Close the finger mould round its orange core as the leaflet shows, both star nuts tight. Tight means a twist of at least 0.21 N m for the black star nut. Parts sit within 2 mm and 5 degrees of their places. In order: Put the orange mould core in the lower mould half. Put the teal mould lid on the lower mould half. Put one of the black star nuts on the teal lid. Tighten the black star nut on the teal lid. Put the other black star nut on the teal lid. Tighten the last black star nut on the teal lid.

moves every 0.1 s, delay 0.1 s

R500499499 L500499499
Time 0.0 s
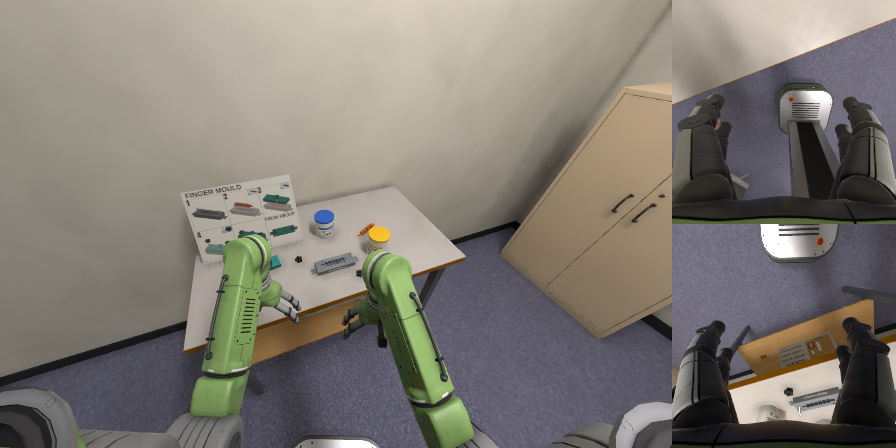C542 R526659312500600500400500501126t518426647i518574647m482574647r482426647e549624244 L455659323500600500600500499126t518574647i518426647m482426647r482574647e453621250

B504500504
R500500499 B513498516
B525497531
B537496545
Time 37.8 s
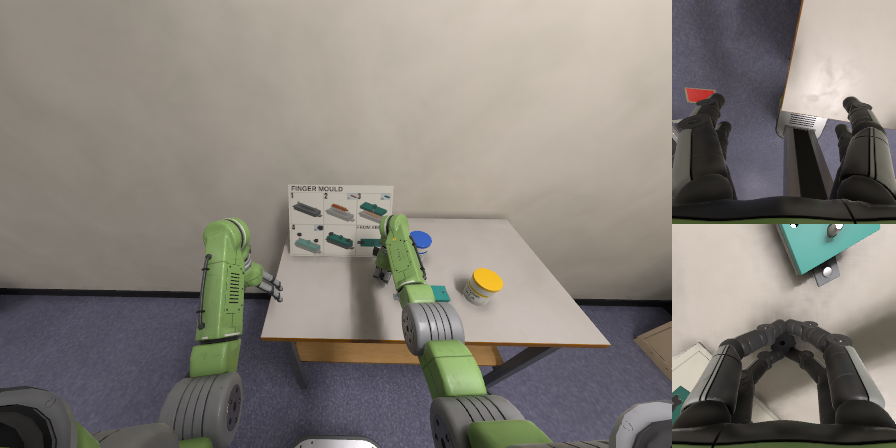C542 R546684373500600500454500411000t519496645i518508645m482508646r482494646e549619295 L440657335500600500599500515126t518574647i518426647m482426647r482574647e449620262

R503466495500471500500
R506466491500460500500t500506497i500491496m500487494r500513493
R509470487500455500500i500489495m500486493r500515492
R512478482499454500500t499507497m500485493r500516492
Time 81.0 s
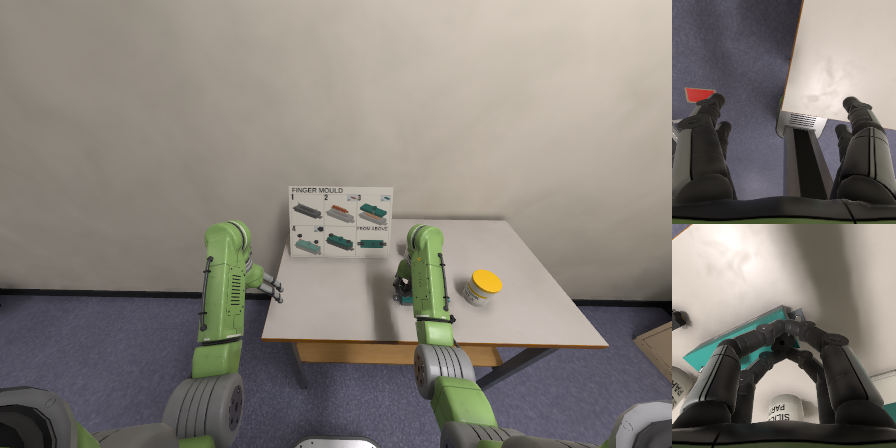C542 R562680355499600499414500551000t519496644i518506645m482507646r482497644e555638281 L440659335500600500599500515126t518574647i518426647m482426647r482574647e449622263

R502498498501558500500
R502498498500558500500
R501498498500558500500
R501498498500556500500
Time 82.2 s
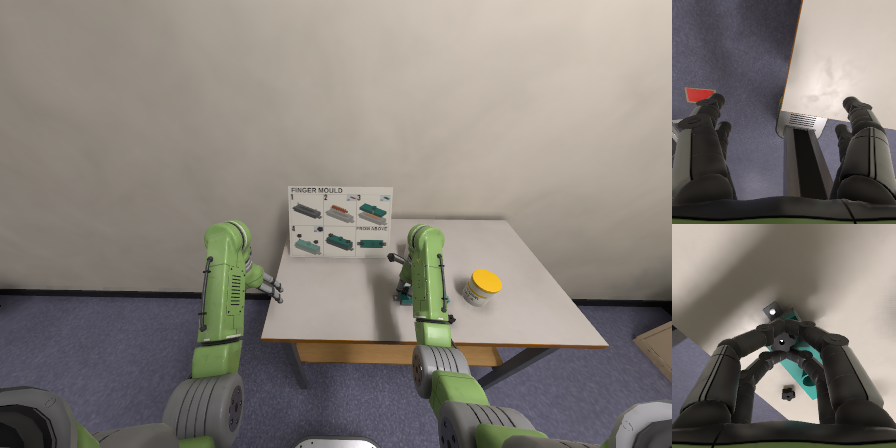C542 R562680355500600500554500584000t519496644i518506645m482507646r482497644e555642282 L440659335500600500599500515126t518574647i518426647m482426647r482574647e449622262

hold
hold
R499498498500497500500t499516490i500470480m500469479r500527481
R499498498500494500500t499506496i500483490m500482489r500514491
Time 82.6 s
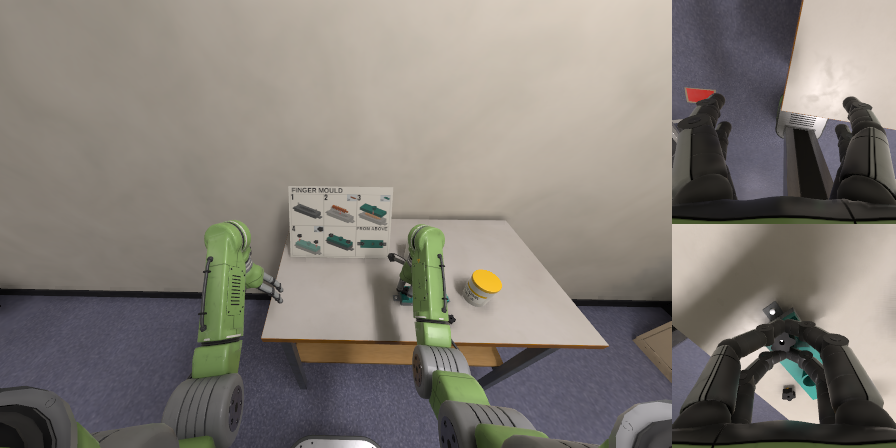C542 R562680355500600500554500584000t519496644i518506645m482507646r482497644e555642282 L440659335500600500599500515126t518574647i518426647m482426647r482574647e449622262

R499498498500489500500t499492501i500503498m500502498r500494499
R499498498500482500500t499485503i500514501m500513501r500484502
R499497497500468500500t499482503i500517502m500515501r500482502
R499498498500454500500t500488503i500515503m500514502r500484503
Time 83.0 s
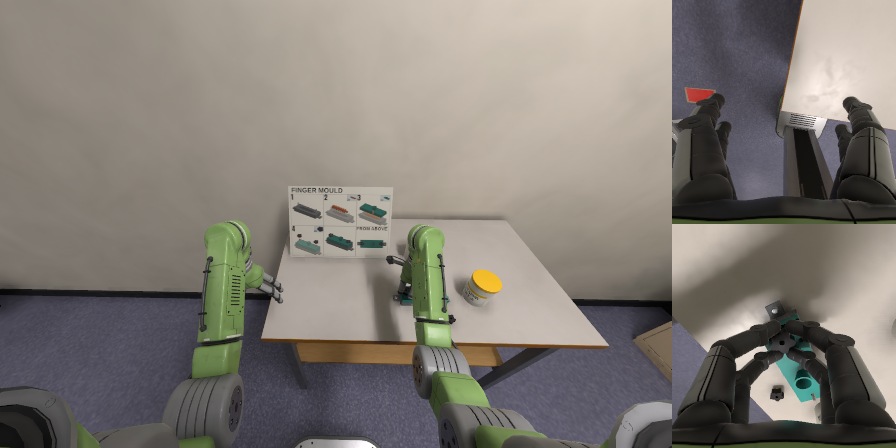C542 R562679355500600500535500594010t518486645i518512645m482513645r482488645e555642282 L440659335500600500599500515126t518574647i518426647m482426647r482574647e449622262

R500499499500447500500t500496501i500506501m500505501r500494501
R501500499500445499500t500501500i500501500r500500501
R500500500500445500500i500498500m500498500r500502500
R500500499500446500500t500502500i500497500m500498500r500503500
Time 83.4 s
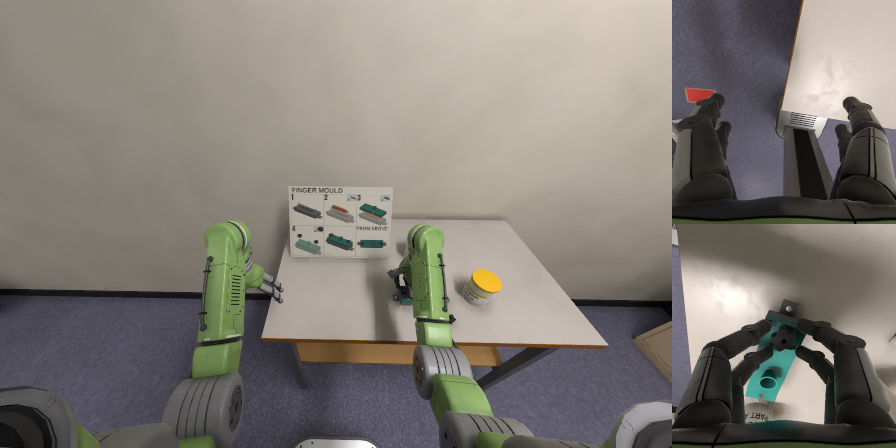C542 R562679355500600500458500591027t518479647i518522647m482521647r482479647e555640282 L440659335500600500599500515126t518574647i518426647m482426647r482574647e449622263

R500498499500446500500
R500498498500446500500
R500499499500446500500
R500500499500446500500
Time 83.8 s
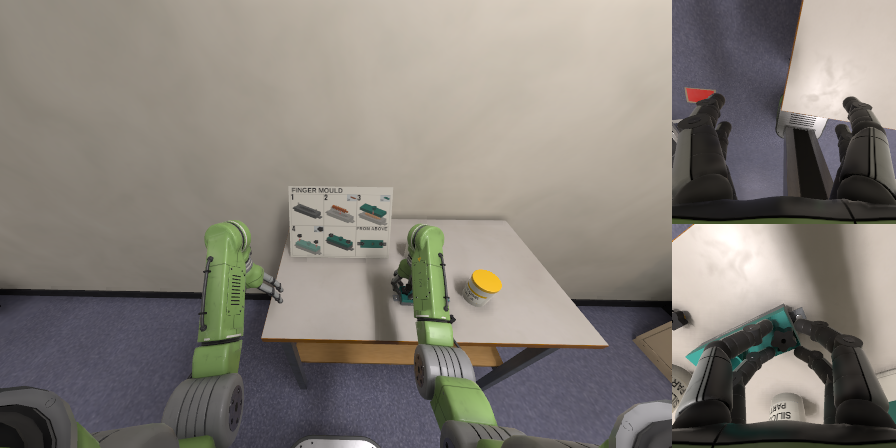C542 R562679355500600500405500533023t518481647i518519647m482520647r482481647e555638281 L440659335500600500599500515126t518574647i518426647m482426647r482574647e449622263

R500499499500446500500
R500499499500446500500
R500499499501446500500
R500499499501446500500
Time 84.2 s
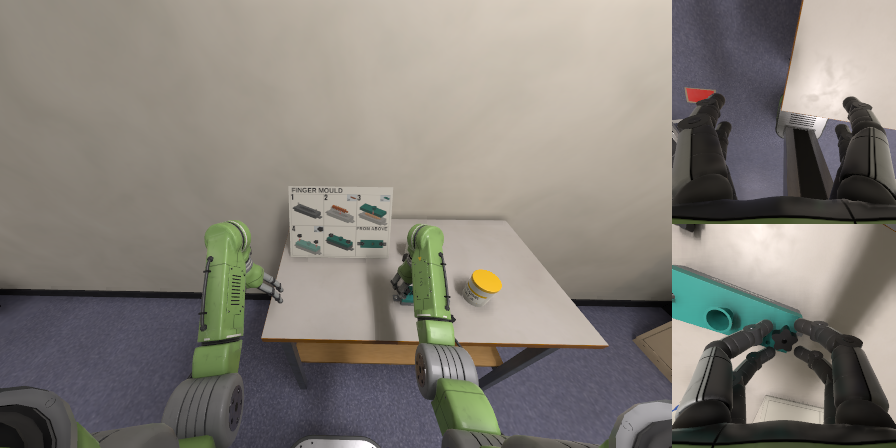C542 R562679355500600499411500454022t518481647i518519647m482520647r482481647e555636281 L440659335500600500599500515126t518574647i518426647m482426647r482574647e449622263

R500499499500446500500
R500499499500446500500
R500500499500446500500
R500500499500446500500
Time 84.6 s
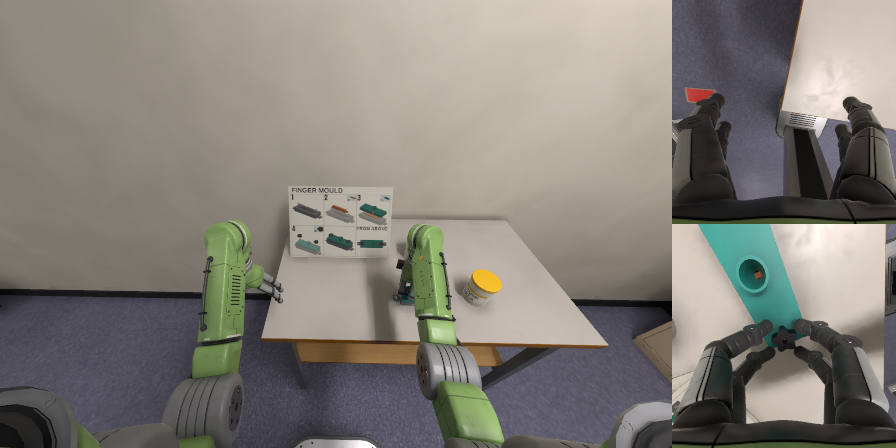C542 R562679355500600500472500404022t518481647i518519647m482520647r482481647e555633280 L440659335500600500599500515126t518574647i518426647m482426647r482574647e449622263

R500499498500446500500
R500499498501446500500
R500499499501446500500
R500499499500445500500
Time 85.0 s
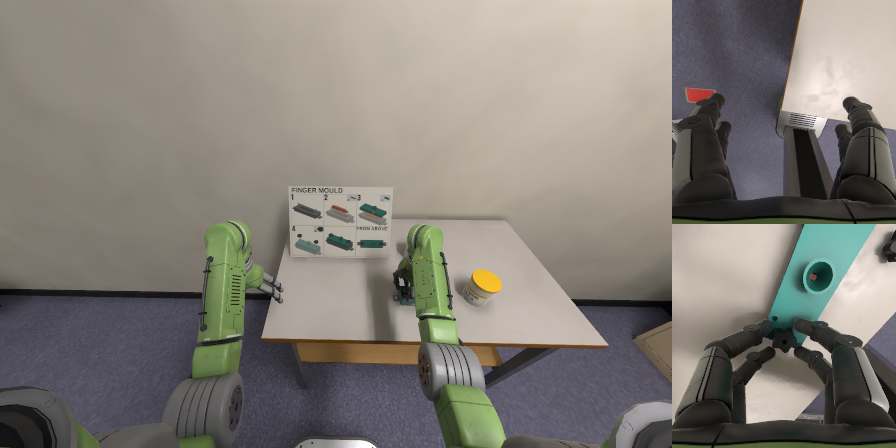C542 R562679355500600500550500414022t518481647i518519647m482520647r482481647e555630279 L440659335500600500599500515126t518574647i518426647m482426647r482574647e449622263

R500499499500446500500
R500500499500448500500
R500500499500457500500
R500499499500468500500
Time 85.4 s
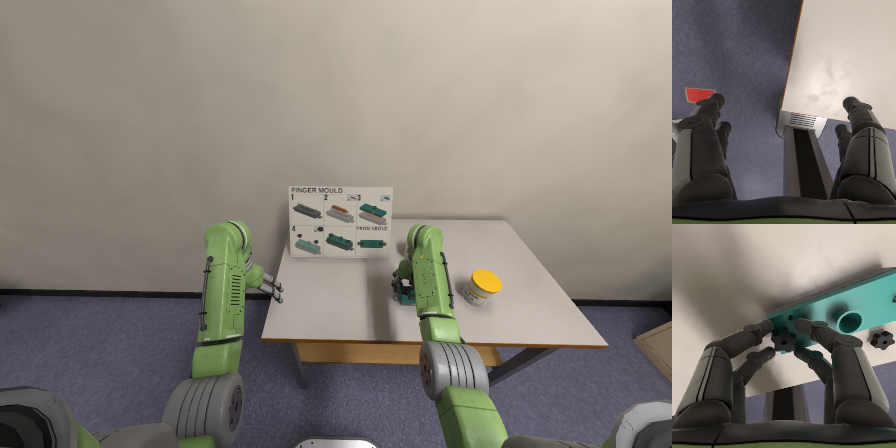C542 R562679355500600500597500474022t518481647i518519647m482520647r482481647e555627279 L440659335500600500599500515126t518574647i518426647m482426647r482574647e449622263

R500499499501483500500
hold
R500499499500499500500
hold
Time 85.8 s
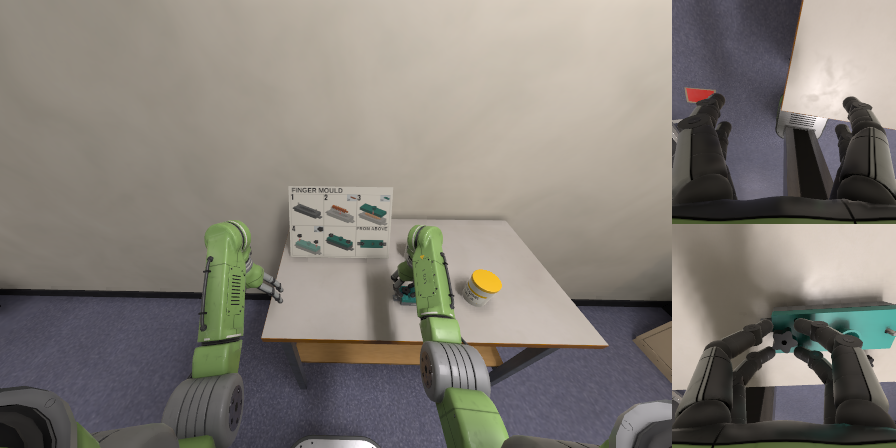C542 R562679355500600500600500496022t518481647i518519647m482520647r482481647e555626278 L440659335500600500599500515126t518574647i518426647m482426647r482574647e449622263

R500499499
R500499499500501500500t500503500i500496500m500497500r500503500
R500499499500502500500t500505500i500494500m500495500r500505500
R500499499500502500500t500505500m500495500r500505500
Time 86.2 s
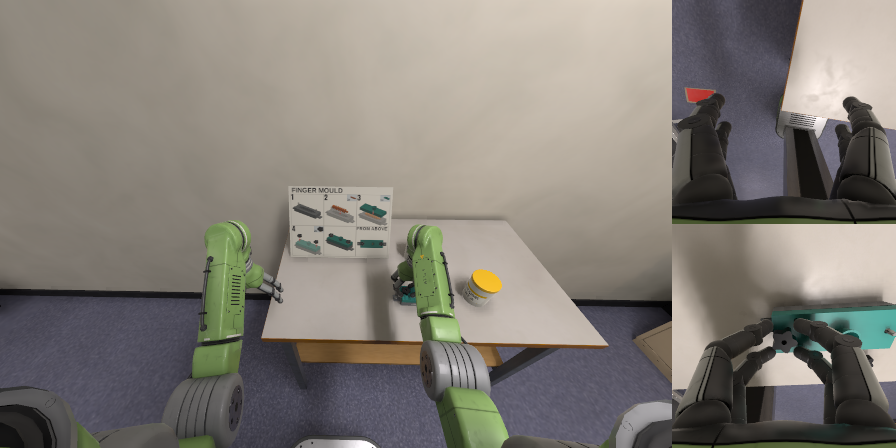C542 R562679355500600500600500495020t518482647i518518647m482518647r482482647e555626278 L440659335500600500599500515126t518574647i518426647m482426647r482574647e449622263

R500499499500504500500t500505500i500494500m500494500r500506500
R500499499500508500500t500505500i500494500m500494500r500506500
R500499499500516500500t500505500i500494500m500494500r500506500
R500499499500525500500t500505500i500499500m500494500r500506500
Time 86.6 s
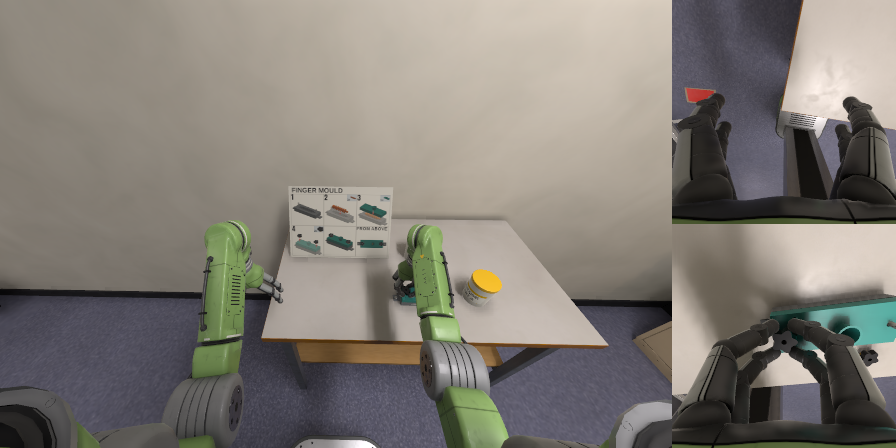C542 R562679355500600500599500486007t518489647i518511647m482513647r482488647e555626279 L440659335500600500599500515126t518574647i518426647m482426647r482574647e449622263

R500500499501539500500t500505500i500500499m500499499r500507499
R500499499501551500500t500505500r500506499
R500499500500557500500t500506497i500487495m500486494r500511495
R501500500500558500500t500515491i500473487m500472486r500522487
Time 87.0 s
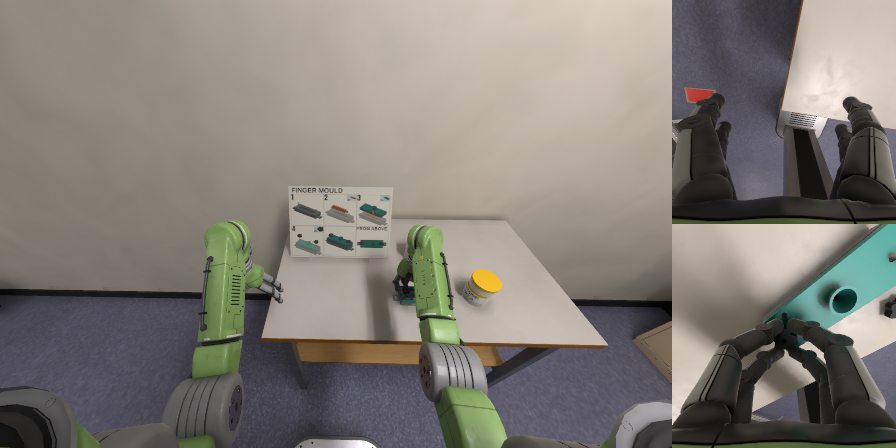C542 R562679355500600500572500430002t518493647i518511647m482513647r482493647e555629279 L440659335500600500599500515126t518574647i518426647m482426647r482574647e449622263

R501500499500558500500t500523484i500463476m500462476r500531478
R500499500500558500500i500465477m500464477r500529479
R500498501500558500500t499523486i500468479
R500498501500558500500t498520488i500468479m500464477
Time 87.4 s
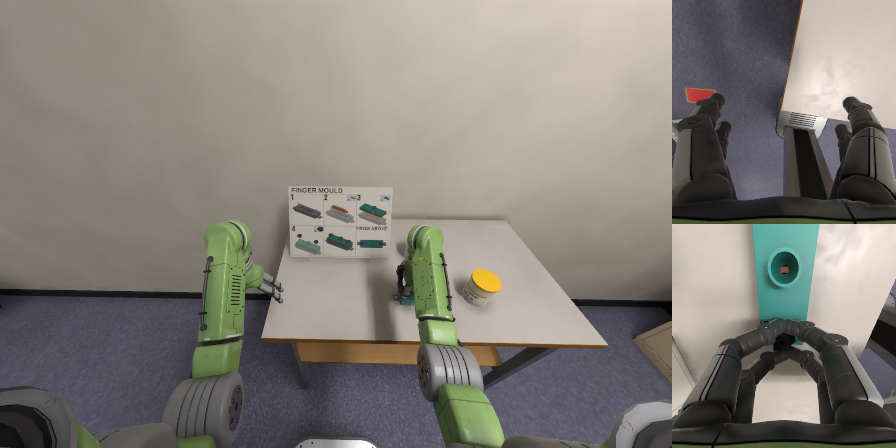C542 R562680355500600500493500400000t520496644i518505645m482509646r482499643e555632280 L440659335500600500599500515126t518574647i518426647m482426647r482574647e449622263

R500498501500558499500r500527481
R501498501500558499500i500468478
R501498501501558499500
R501498501501558500500
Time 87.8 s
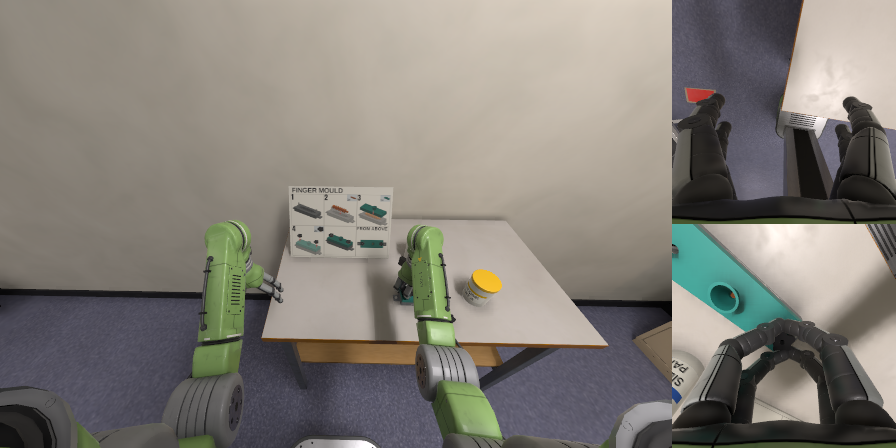C542 R562679355500600500420500440000t520496645i518505645m482509646r482500643e555635280 L440659335500600500599500515126t518574647i518426647m482426647r482574647e449622263

R502498501500558500500
R502499500500558500500t498521487
R502499500500558500500
R502499500500559500500
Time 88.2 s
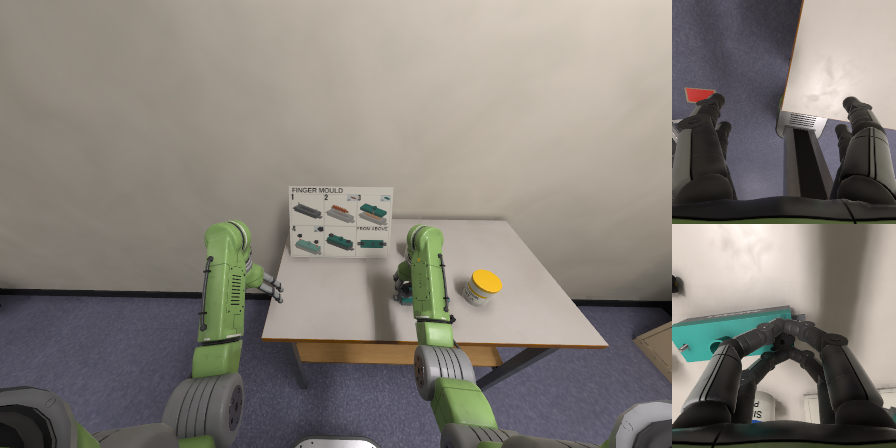C542 R562679355500600500403500522000t520496645i518505645m482509646r482500643e555638281 L440659335500600500599500515126t518574647i518426647m482426647r482574647e449622263

R502499499500559500500
R502499499500558500500
R502499498500558500500
R501499498500558500500
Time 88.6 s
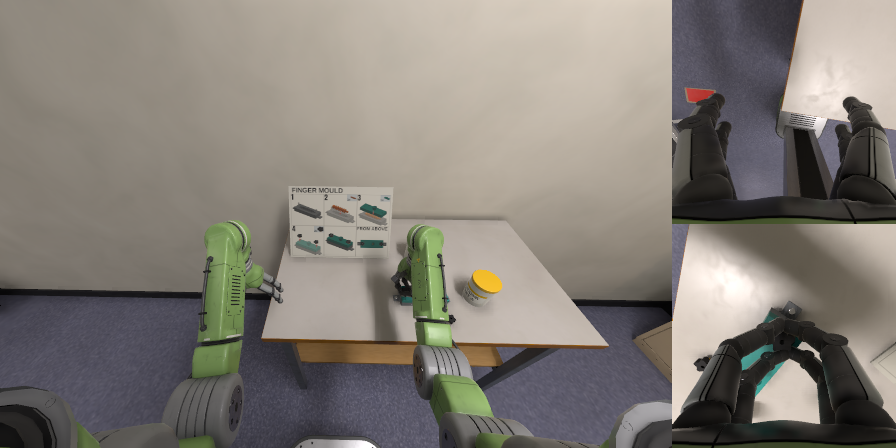C542 R562679355500600500454500589000t520496645i518505645m482509646r482500643e555640281 L440659335500600500599500515126t518574647i518426647m482426647r482574647e449622262

R501499498500558500500
R501499497500556500500
R500499497500546500500
R500499498500532500500
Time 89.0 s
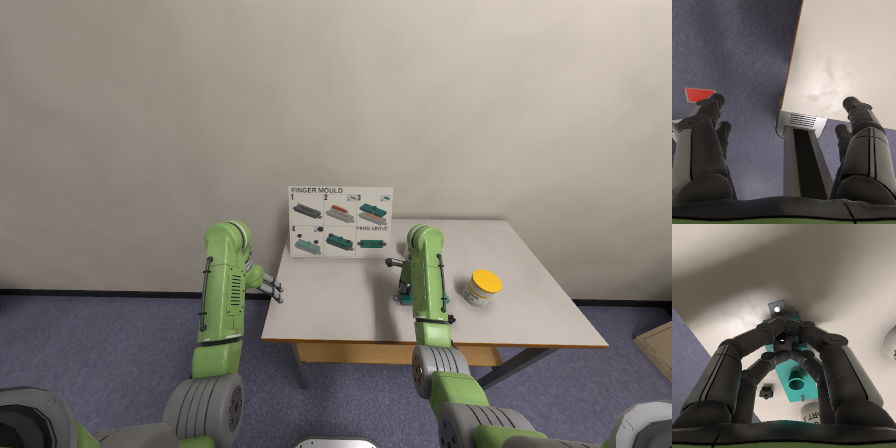C542 R562679355500600500535500594000t521496645i518505645m482509647r482501643e555642282 L440659335500600500599500515126t518574647i518426647m482426647r482574647e449622262

R500499497500517501500r500525483
R500499497500506501500
hold
R499500497500500500500
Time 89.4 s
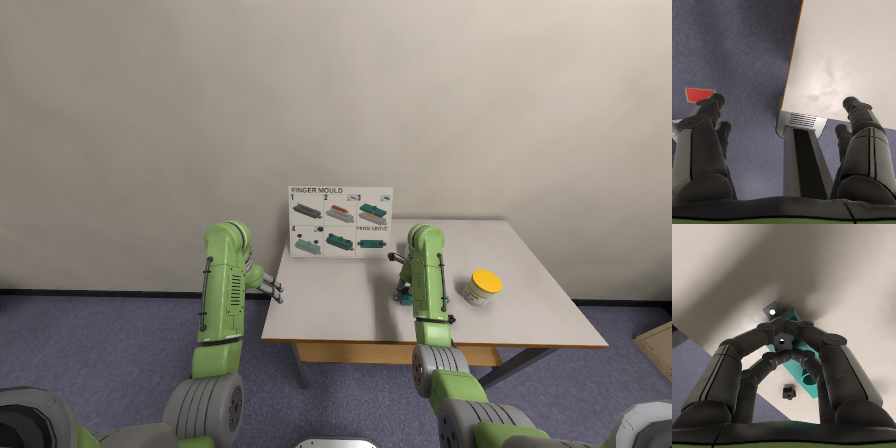C542 R562679355500600500555500584000t521495645i518503645m482510647r482502642e555642282 L440659335500600500599500515126t518574647i518426647m482426647r482574647e449622262

hold
hold
R500499498500500500500
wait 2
R500499498
R500499499500500500500
hold
R500499498r500524483
Rt498521487i500470479m500464476r500523483
Rt498520487i500471479r500522483
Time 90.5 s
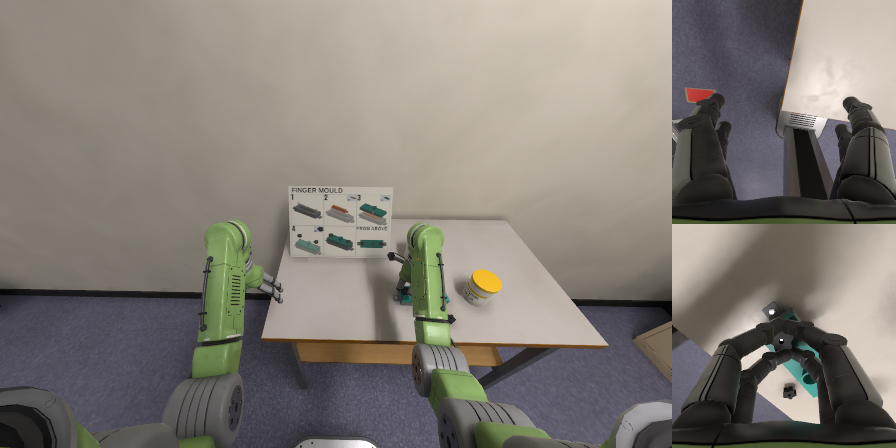C542 R562679355501600500556500583000t521495645i518504645m482510647r482502642e555642283 L440659335500600500599500515126t518574647i518426647m482426647r482574647e449622263

Rt499516489i500476483m500470480r500517487
Rt499501496i500494494m500487492r500500497
Rt499486500i500514501m500508499r500481503
Rt498482502i500521503m500515501r500475505
Rt498483503r500476506
Ri500511502m500509501r500477506
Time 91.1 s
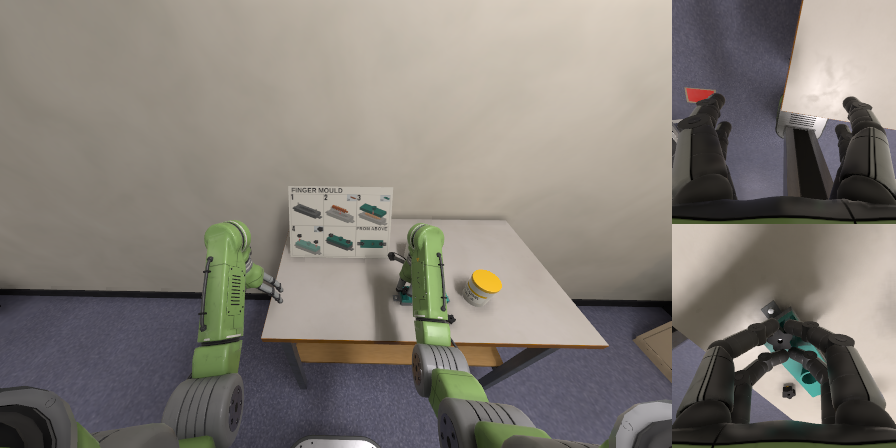C542 R563679355501600500556499583013t520484645i518512645m482515646r482496640e555642282 L440659335500600500599500515126t518574647i518426647m482426647r482574647e449622262

R497502497500486501500t499499500m500502500r500480506
R498501498500465501500t500502500i500499500r500493502
R499500498500453500500t500503500m500499500r500502500
R500499499500450500500m500498500r500506499
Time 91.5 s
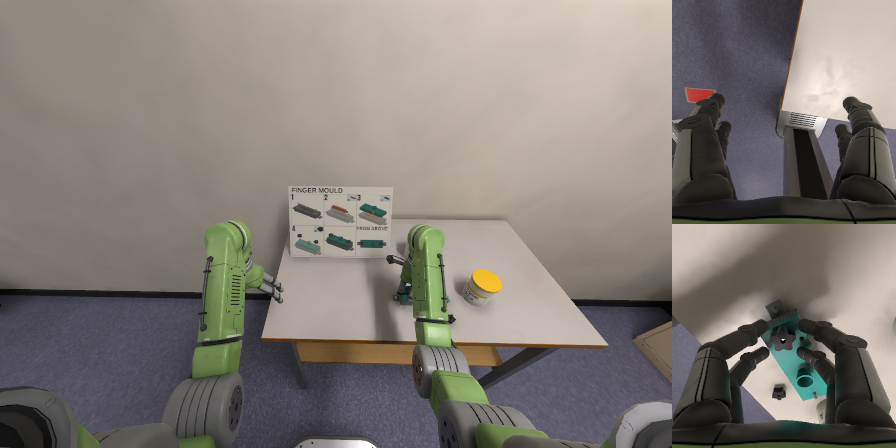C542 R562679355500600500534500594031t519476646i518523647m482523647r482473647e556642282 L440659335500600500599500515126t518574647i518426647m482426647r482574647e449622263

R500499499500449500500t500502500i500499500
R500499499500449500500i500499500
R500499498500459500500i500499500m500499500r500502500
R500498499500474500500i500499500
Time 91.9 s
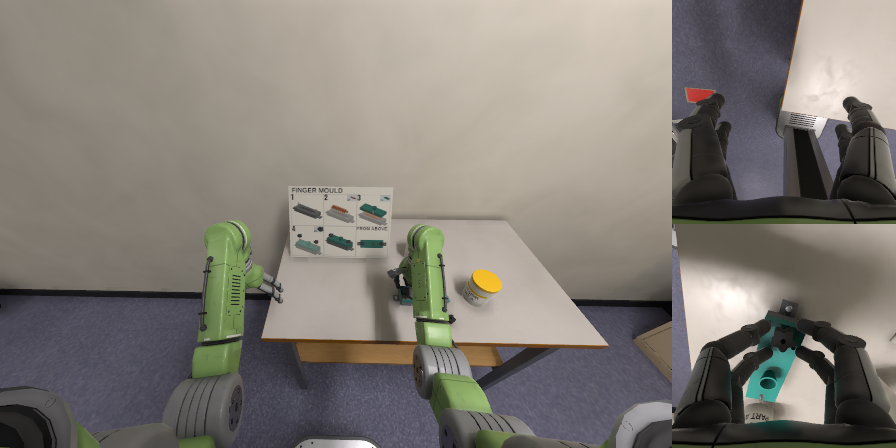C542 R562679355500600500460500592027t519479646i518522647m482521647r482478646e555640282 L440659335500600500599500515126t518574647i518426647m482426647r482574647e449622263

R500499499500487500500t500501501i500499500m500499500
R500499499500495500500i500499500
Rt500501500r500501500
hold
